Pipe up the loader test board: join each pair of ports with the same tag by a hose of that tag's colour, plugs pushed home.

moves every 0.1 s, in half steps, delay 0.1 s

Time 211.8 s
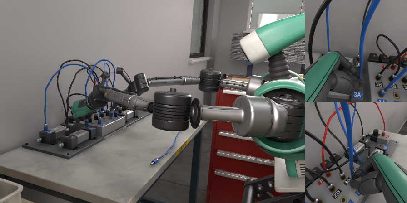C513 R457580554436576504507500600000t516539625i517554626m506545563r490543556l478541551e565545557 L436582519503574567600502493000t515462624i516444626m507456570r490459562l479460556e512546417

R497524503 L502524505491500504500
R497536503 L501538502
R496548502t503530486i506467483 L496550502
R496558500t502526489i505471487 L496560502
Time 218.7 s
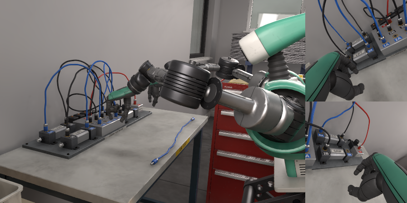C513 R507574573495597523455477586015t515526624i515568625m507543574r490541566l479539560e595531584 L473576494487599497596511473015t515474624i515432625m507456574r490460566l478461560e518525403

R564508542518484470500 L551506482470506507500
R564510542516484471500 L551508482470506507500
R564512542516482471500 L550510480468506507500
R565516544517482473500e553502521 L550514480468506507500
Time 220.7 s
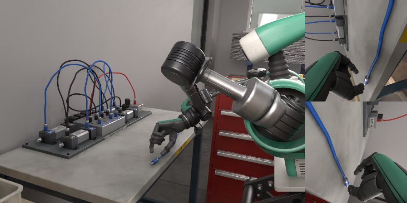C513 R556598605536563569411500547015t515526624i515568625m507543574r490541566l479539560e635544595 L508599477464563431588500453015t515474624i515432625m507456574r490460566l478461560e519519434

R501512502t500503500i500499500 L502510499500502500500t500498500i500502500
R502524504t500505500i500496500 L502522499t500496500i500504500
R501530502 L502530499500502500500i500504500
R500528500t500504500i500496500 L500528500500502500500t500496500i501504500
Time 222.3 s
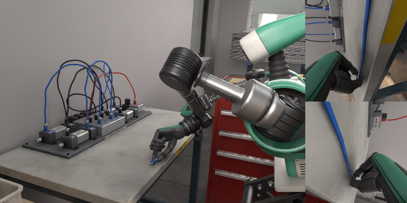C513 R555603605534565568412496547000t515540626i516557627m507543575r490541566l479539560e635546595 L508604477462564434588504453000t515462625i516443627m507456574r490460566l478461560e518522435

R492454506494504522500t502519492i504478492m500500497r500500497l500500498 L489454505520490511500i502513496m500500498r500500498l500500498e509472481
R488450507495504528500t503528487i506469486 L485450506525486513500t501492497m500500497r500500497l501500497
R482450510495504533500t503532485i507466483m500500497r500500497l501500497 L480448509529484516500m500500497r500500497
R481454511495506533500m500500497r500500497l501500497 L476452510530484518500m500500497r500500497l501499498
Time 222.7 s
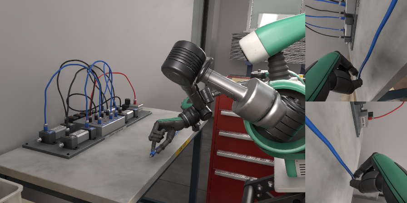C513 R553594606524572565415483550000t515540625i516556627m507544572r490540564l479539558e642547594 L505595479462571441591517462000t515462625i516444627m507456571r490460564l479461557e520517430

R479456511495506533500i507465483m500500497r500500497 L475452513530484518500r500499498l500499498e509478485
R477458512493508534500t503533484i507465482m500500497r500500497l500500498 L475456513529484516500m500500498e517466495
R478460514492510532500m500500497r500500497l500500498 L475458513529484516500r500499499e515472495
R476466515492512532500t503534483i507464481m500500497l500500498 L473464514529484516500e506488493
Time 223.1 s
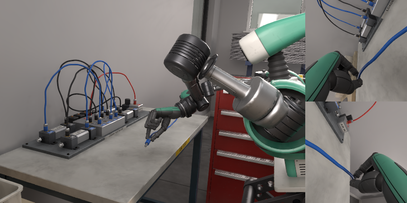C513 R548585609508579561425465555000t515540625i516555627m507544569r490540560l479539555e644546594 L500585482459578453591535479000t515462625i516444627m507456569r490459561l479460555e522511428

R471470515490516533500t504534483m500500497r500501497l500501498 L470470515531482515500e499498494
R467472514489518531500m500500497l500501498 L465470515530482513500
R467474514489518531500m500500497 L466472517530482513500
R470474515489518531500m500501498r499501499l500501499 L468474516530480513500
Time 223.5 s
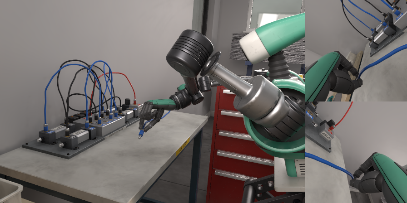C513 R540578612494584554444452568000t516540625i516555627m507544564r490541557l479540552e639544594 L492578486456584468588548504000t515462625i516444627m507456568r490459561l479460555e522512427

R470476515487518530500r499501499l500501499 L467476519531482511500
R469478514484518529500m500501499e472484501 L466478522533484510500
R470480511483516527500r500501499l500501499e476484500 L466480522534484507500
R469482509481514526500 L465482524534486503500
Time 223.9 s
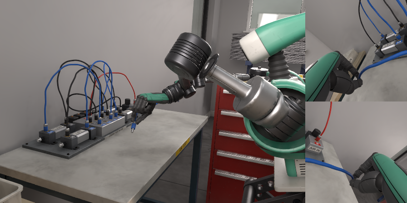C513 R533573615482587546465450579000t516540625i516555627m507545563r490542556l478541551e634541595 L484573492454587483582549527000t515462625i516444627m507456568r490459561l479460555e521514427

R471486508476512526500r500501499 L464486527535488500500
R473488508474512525500 L464486527535488500500e495510498
R470486507474512525500 L464486527535488500500e495510498
R472486506475510524500 L464488529535490500500e493514499
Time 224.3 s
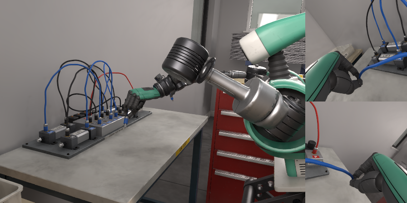C513 R527571616470589533479460589000t516540625i516555627m507545563r490543556l478542551e630540595 L477570498455589499580541545000t515462625i516444627m507456568r490459561l479460555e519516426

R473488503477506521500 L470490531534492498500e495512502
R472490497475500518500 L475490533531494497500
R472492490474490511500 L486490537526498495500
R473494488477480508500 L493492540522500495500
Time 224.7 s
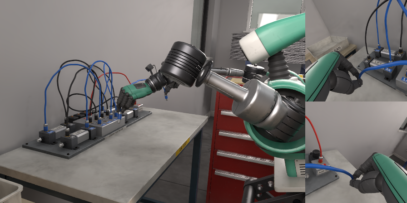C513 R520568616458589517487475596000t516540625i516555627m507545563r490543556l478542551e629540594 L471568505457588518577526558000t515462625i516444627m507456568r490459561l479460555e518519427

R475494483478474505500 L500494544519504494500
R474494481477472503500 L503496547518506492500
R470496481477470501500 L501496548516504493500
R463496481478470501500 L497498547516502493500
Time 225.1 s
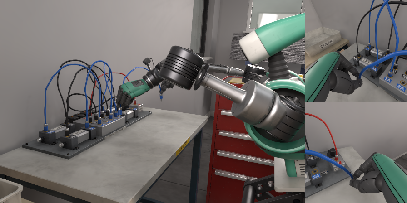C513 R513567611454588490466493594000t516540625i516555627m507545563r490543556l478542551e628540595 L471567517463587532580512559000t515462625i516444627m507456568r490459561l479460555e518522431

R448496486478472501500e463488496 L486500554514498492500
R432496490478476501500e444484492 L473502558511490491500
R418498497482480499500 L462504562509484490500
R408504503484482498500 L454510564509482492500
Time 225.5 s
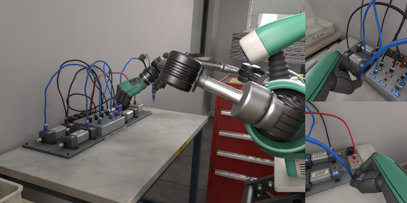C513 R499566608458585468449506586000t516540625i516555627m507545563r490543556l478542551e616537593 L466568530467587538577501564000t515462625i516444627m507456568r490459561l479460555e519526444

R410508504488486503500 L453514558511484500500m500500501
R422512506493492510500 L455518548511486510500r500500501l500500501
R441518506500496515500 L461522537512492519500e513544545
R458524508504498520500 L467526525515496524500m500500501e499544518
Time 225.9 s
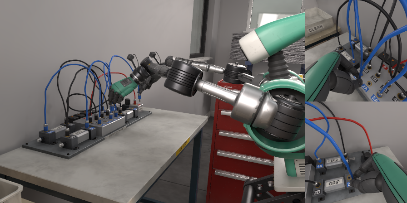C513 R481569609456580460441508580000t516540625i516555627m507545563r490543556l478542551e600540588 L457572541460582541570498571000t515462625i516444627m507456569r490459562l479460556e524534460

R470528507505500517500 L474528516512498523500r500501501e493542505
R480526504504502514500 L483526512507500516500e495538504
R488520503501502508500 L492520506504500509500e496528502
R496512502 L496512502502500505500r500500499e497518499
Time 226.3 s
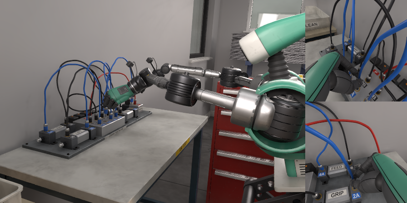C513 R476574610449577462441500581000t516540625i516555627m507545563r490543556l478542551e598544588 L452577544451574545569502572000t515462625i516444627m507456570r490459562l479460556e523542461

R500506500 Lm500500499
L500500500l500500499
Lr499499499
hold
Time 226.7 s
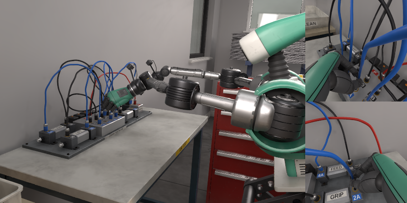C513 R476575610448577462441500581000t516540625i516555627m507545563r490543556l478542551e598545588 L452578544450573546569502572000t515462625i516444627m507456569r490459561l478460555e523543461

Lm500500499
hold
hold
hold
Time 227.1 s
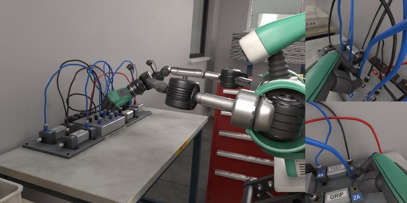C513 R476575610448577462441500581000t516540625i516555627m507545563r490543556l478542551e598544588 L452578544450573546569502572000t515462625i516444627m507456568r490459561l478460555e523543461

hold
hold
hold
hold
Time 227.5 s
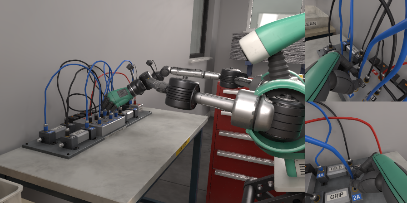C513 R476575610448577462441500581000t516540625i516555627m507545563r490543556l478542551e598544588 L452578544450573546569502572000t515462625i516444627m507456568r490459561l478460555e523543461

hold
hold
hold
R505502498 L506504493
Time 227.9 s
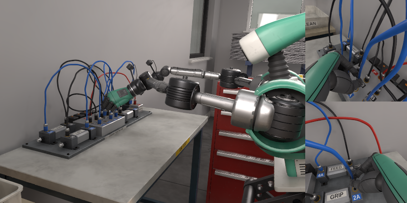C513 R476575610448577462441500581000t516540625i516555627m507545563r490543556l478542551e598544588 L452578544450573546569502572000t515462625i516444627m507456568r490459561l478460555e523543461

R510506493 L510508489
R508506494 L508508492
R503504497 L504506498
R500504500 L500506500
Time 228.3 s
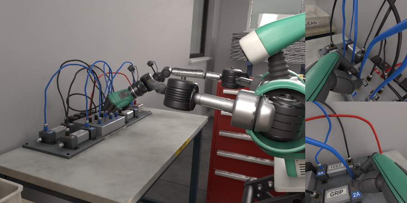C513 R477576609448577462441500581000t516540625i516555627m507545563r490543556l478542551e600545589 L453580543450573546569502572000t515462625i516444627m507456568r490459561l478460555e522544458

R500506500 L500506500
R500504500 L500504500
R499504503 L502502499
L502502499
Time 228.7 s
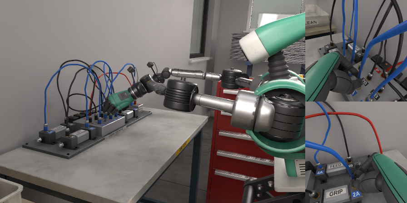C513 R477578610448577462441500581000t516540625i516555627m507545563r490543556l478542551e600545588 L453581543450573546569502572000t515462625i516444627m507456568r490459561l478460555e522544459

R498502501
R500504500 L500504500
R502506499 L500508500
R502508499 L502510499
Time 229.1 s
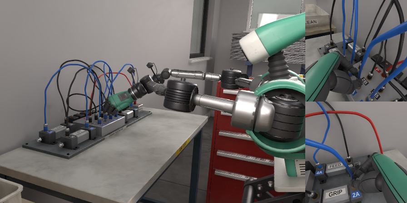C513 R477579610448577462441500581000t516540625i516555627m507545563r490543556l478542551e600546588 L453582543449573546569502572000t515462625i516444627m507456568r490459561l478460555e522545459

R502510499 L502510499
R500510500 L500510500
Lm500500501
Ll501500501
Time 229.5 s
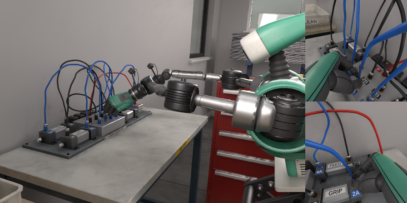C513 R477579610448576462441500581000t516540625i516555627m507545563r490543556l478542551e600546588 L454582543449573546569503572000t515462625i516444627m507456568r490459561l478460555e522545458

Lr500500501
Lm500500501
hold
L496508502498500496500
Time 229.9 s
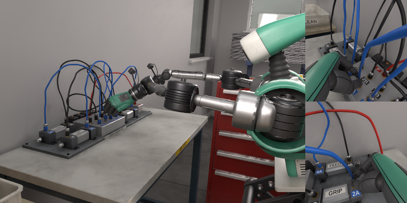C513 R477579610448576462441500581000t516540625i517555627m507545563r490543556l478542551e600546588 L454582543449573546569503572000t515462625i516444627m507456569r490459562l479460556e522545458

R493510503499500492500 L492510506494500492500
R489514505495500485500 L489514509490500487500e521514532
R492524501 L492524508493500488500
R496534502498500495500e491502495 L497536503
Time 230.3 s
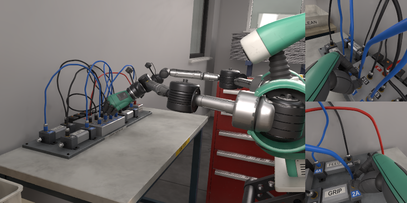C513 R476581610452578460441505581000t516540625i517555627m507545563r490543556l478542551e596546586 L452584543454578543569501572000t515462625i516444626m507456570r490459562l479460556e525547463

R498542501 L499544503
R498556501 L497558503
R496560502t503532485i506466483 L496562506
R495562502t502527488i505471487m500500501r500500501l500500501 L492554508496500495500
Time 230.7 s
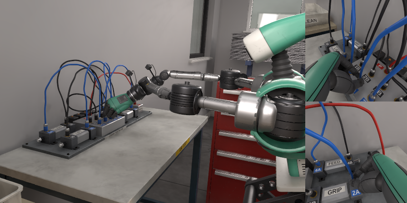C513 R476583610450577461441503581000t516540625i517555627m507545563r490543556l478542551e596547586 L454590543454578543569501572000t520464625i516443627m507456570r490459562l479460556e525549463

Rt501525489i504473488 L490540507
Rt501520493i503479492m500500502r500500502l501499502 L491514508t498488497i502514496
R497540499t500514496i502485495m500499503r500499502l501499502 L491500508t500486496i503515495
R497526499t500511497i502487496m500499504r500499503l501498503 L491486508
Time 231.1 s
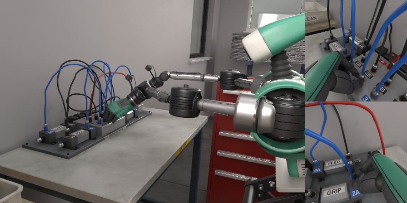C513 R476582610450577461441504581000t515539625i516555627m507545565r490542558l478541553e596547586 L453591543454578542569502572000t515464625i516444627m507456570r490459562l479460556e525551463

R498514501m500499504r500499503 L491474508t501483495i503517494m500500499r500500499l500500499
R498500501m500500503r500499503l500499502 L494464507
R497494499t500512496m500500502l500500502 L497468508t508487496
R497494499t500513495i501485495 L497478508t507493498i502512496
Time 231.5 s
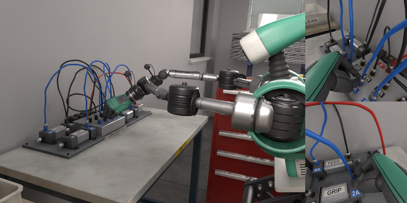C513 R476582610453579460441506581000t516539626i517555627m507544569r490541561l478540555e595546586 L452586543455579541569502572000t509457623i517448626m507456569r490459561l478460555e525548463

R500494500t500514495i502484494l501500500 L499488507t506496498i501508497
Rt501516495i503483494m500500499r500500499 Lt506495499m500500501r500500501l501500501
Rt501517494i503482493 L499496503i501508497
Rt501518494i503480493r500501499l500500499
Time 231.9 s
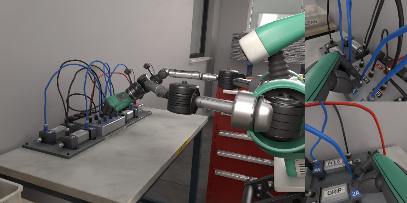C513 R476581610453579460441506581000t515540625i516556627m507544568r490541561l479540555e595546586 L452584543455579541569502572000t510458624i517449625m507456569r490459562l479460556e525547463

Rt501518493i503479492m500500499
Rt502520493i504478492
Rt502521492i504477491r500500499
Rt501522491i503476490m500500499l500501499
Rt502523491i505475490
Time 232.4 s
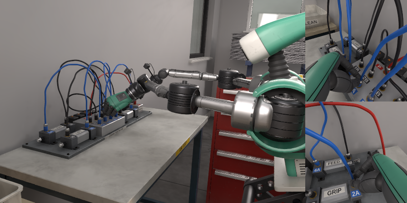C513 R476581610453579460441506581000t515540625i516555627m507544568r490541560l478540555e595546586 L452584543455579541569502572000t511458624i517449625m507456570r490459562l479460556e525547463

Rt502524490i505474489
Rt502525489i505473488m500500499r500501499 Lm500500501
Rt502526489i505472488l501500499
Rt503527488i506471487m500501499r500501499
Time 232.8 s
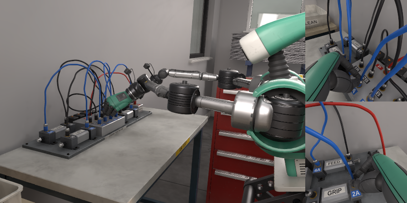C513 R476581610453579460441506581000t515540625i516555627m507544566r490542559l479541553e595546586 L452584543455579541569502572000t511458624i517449625m507456570r490459562l479460556e525547463

Rt503529487i506470486m500501499r500500499
Ri506469485m500501499
Rt503531486i506468484m500500499r499500499l500501499
Rt504532485i507466483m500500499
Rm500500498r500501498
Rt503528487i506469485m500500499r500500499 Lt505496499i501506498r500501501
Rt502512494i503485494m500499504r500499503l501498502 Lt505504500i500497500m500500502r500500502l500500501
Rt500493498i500505498m500500506r500499504l500499503 Lt505513501i499487500m500500503r500501503l500500502
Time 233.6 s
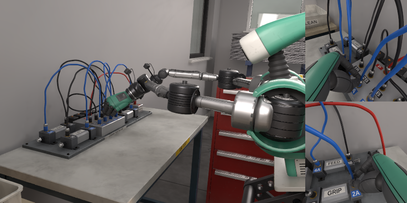C513 R476581610453579460441506581000t515540625i516556627m507544565r490542558l479541552e595546586 L452584543455579541569502572000t511458624i517448626m507456571r490459563l479460556e525547463

Rt500486499i499512498m500498508r500498508l501498506 Lt504516501i499484500m499500503r500500502
Rt499485499i498514498m499500506l500499505 Lt502515501i498484500r500500502l500500502
Rt500489501m500499504 Lt500508500i499492500m500500501
Rt500496501i500504501m500500502r500500502l500500502 Lt500502500i499498500r500500501l500501501
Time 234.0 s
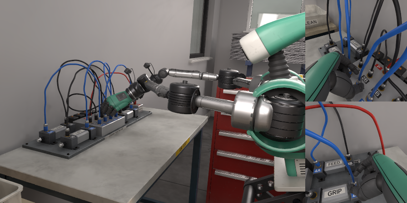C513 R476580610453579460441506581015t515525624i515568624m506543573r490540565l479539558e595546586 L452584544455579542569502572016t515475625i515432625m506456574r490459565l479460559e525547463

Rt500500501i500500501m500500501
R503498501 L503496497
R509492505 L509492492
R521482508i500499500 L520484485
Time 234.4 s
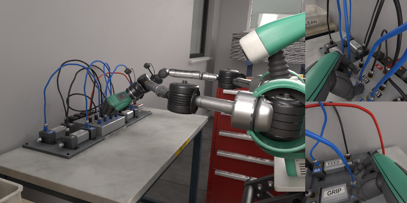C513 R477580611453579460441506581016t515525625i515569625m506543574r490540566l479539559e596545587 L454583543455579542569502572015t515475625i515432625m507456574r490460566l478461559e524547462

R536474508 L529474476
R554466505 L542466466
R574460498e578480529 L556462458e471474438
R588458492e593482527 L563462450e474470435
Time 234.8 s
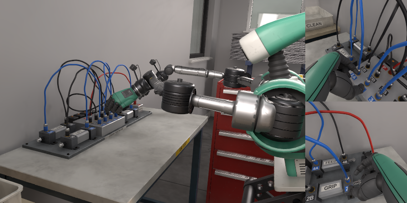C513 R488574612453579461442506581015t515525625i515568625m506543574r490540566l479539559e608542591 L462577536454578542569502572015t515474625i515432625m507456574r490460566l478461559e518543451

R599462487e599490522 L567464444
R604464487 L565466439499500498500
R607468490 L563468435
R602474495 L558476438
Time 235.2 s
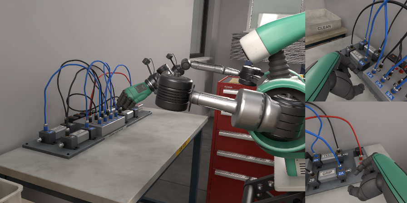C513 R513566609453579461442505581015t515525625i515568625m506543574r490540566l479539559e630542595 L477569521454578542569501572015t515474625i515432625m507456574r490460566l478461559e514539437

R589476498 L548480444
R569482498 L537484455
R548488499 L526488469
R528494499 L514492483
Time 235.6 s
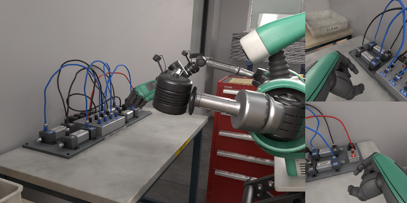C513 R525562609453579461442506581015t515525625i515568625m506543574r490540566l479539559e644545593 L484566513454578542569501572015t515474625i515432625m507456574r490460566l478461559e513538428

hold
hold
hold
R500498500
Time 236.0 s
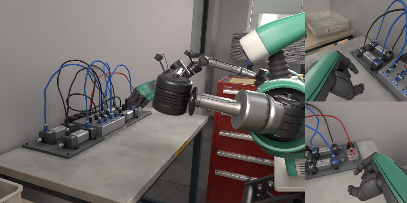C513 R526562609453579460441506581015t515525625i515568625m506543574r490540566l479539559e645545593 L484565513455579542569501572015t515474625i515432625m507456574r490460566l478461559e513538428

hold
hold
hold
hold
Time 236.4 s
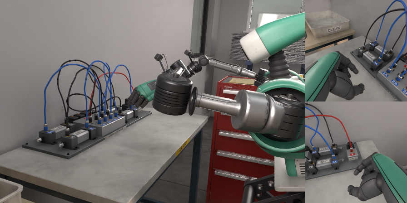C513 R526562609453579460441506581015t515525625i515568625m506543574r490540566l479539559e645545593 L484565513455579542569501572015t515474625i515432625m507456574r490460566l478461559e513538428

hold
hold
hold
hold
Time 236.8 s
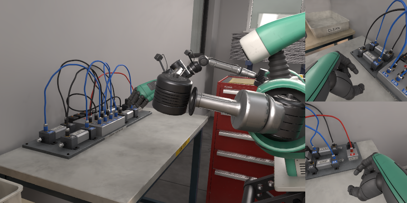C513 R526562609453579460441506581015t515525625i515568625m506543574r490540566l479539559e645545593 L484565513455579542569501572015t515474625i515432625m507456574r490460566l478461559e513538428

done
